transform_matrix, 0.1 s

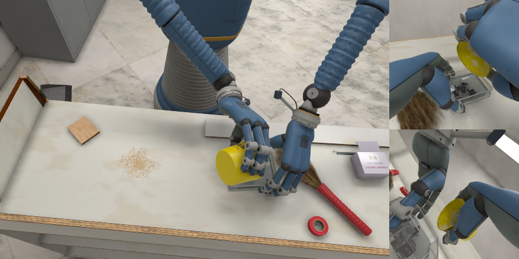R 891 243 150, 88 0 -48, 41 50 76, 115, tips 27 -3 198, 37 138 200, 7 137 199, -22 136 194. L 854 326 39, 16 -43 -89, -98 -19 -9, 115, tips 26 -1 199, 37 -141 200, 7 -141 200, -22 -140 193. Camera 1263 98 936, -52 -3 -86, -14 99 5
right matrix: -0.244 0.414 0.877 0.891 0.866 0.501 0.004 0.243 -0.437 0.760 -0.480 0.150; gripper: 0.115; thumb: 0.027 -0.003 0.198; index: 0.037 0.138 0.200; middle: 0.007 0.137 0.199; ring: -0.022 0.136 0.194
left matrix: 0.132 -0.978 0.163 0.854 -0.882 -0.191 -0.430 0.326 0.451 -0.087 -0.888 0.039; gripper: 0.115; thumb: 0.026 -0.001 0.199; index: 0.037 -0.141 0.200; middle: 0.007 -0.141 0.200; ring: -0.022 -0.140 0.193

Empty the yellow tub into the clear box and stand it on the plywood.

right matrix: -0.266 0.460 0.847 0.895 0.902 0.428 0.052 0.236 -0.339 0.778 -0.529 0.149; gripper: 0.100; thumb: 0.026 0.017 0.201; index: 0.037 0.124 0.200; middle: 0.007 0.129 0.198; ring: -0.022 0.131 0.194
left matrix: 0.134 -0.977 0.164 0.854 -0.882 -0.194 -0.430 0.326 0.452 -0.087 -0.888 0.039; gripper: 0.100; thumb: 0.027 -0.025 0.200; index: 0.037 -0.129 0.200; middle: 0.007 -0.134 0.199; ring: -0.022 -0.136 0.193
